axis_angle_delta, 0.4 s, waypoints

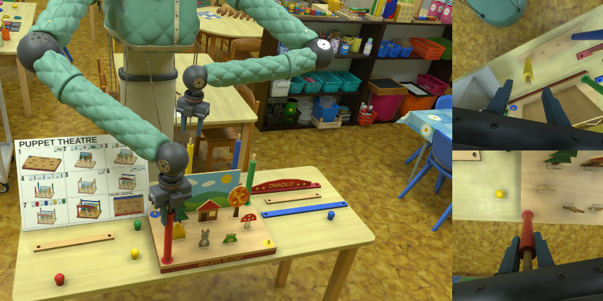R 929 -151 204, -1 0 -100, -23 97 0, 23. L 546 23 262, 0 0 -100, 65 76 0, 50. Camera 1790 -391 1006, -77 35 -53, 35 93 11

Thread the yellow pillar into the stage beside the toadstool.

right position: 0.0 -0.1 -0.2; rotation: 0.19 -0.75 -0.64 0.1; gripper: 0.0
left position: 0.1 0.0 -3.0; rotation: -0.37 -0.31 -0.87 0.1
